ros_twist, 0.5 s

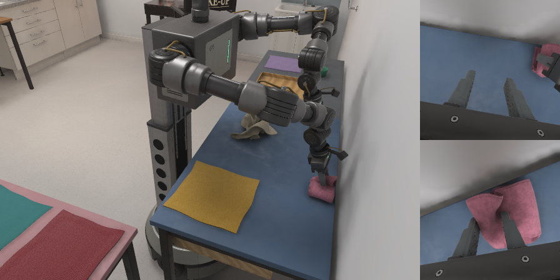R 624 -35 870, 33 6 -94, -1 -100 -7, 34. L 538 122 990, 38 1 -93, 5 -100 2, 46. Base. Camera 637 -1005 1668, -38 71 -59, 88 48 2

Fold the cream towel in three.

right_twist: {linear: {x: -0.015, y: -0.002, z: 0.097}, angular: {x: 0.00, y: 0.00, z: 0.00}}
right_gripper: {position: 0.039}
left_twist: {linear: {x: 0.000, y: 0.000, z: 0.000}, angular: {x: 0.00, y: 0.00, z: 0.00}}
left_gripper: {position: 0.046}
cmd_vel: {linear: {x: 0.000, y: 0.000}, angular: {z: 0.000}}
